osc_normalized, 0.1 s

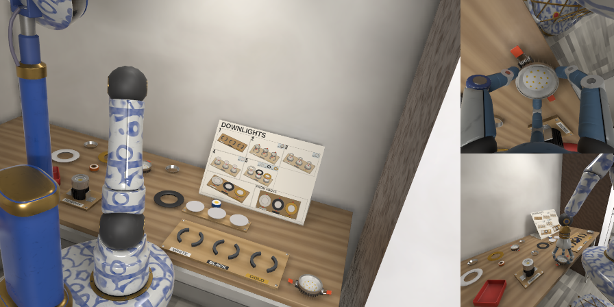R 231 256 30, 0 0 -100, -75 66 0, 66, tips 0 -41 146, 36 20 146, -35 21 146. Base. Camera -436 -691 899, 70 55 -45, 66 -74 13

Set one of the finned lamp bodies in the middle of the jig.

[0.017, -0.013, 0.096, 0.001, -0.001, -0.088, 0.28, 0.000, 0.000, 0.000, 0.000, 0.000, 0.000, 0.000, 0.000, 0.000, 0.000, 0.000, 0.000]
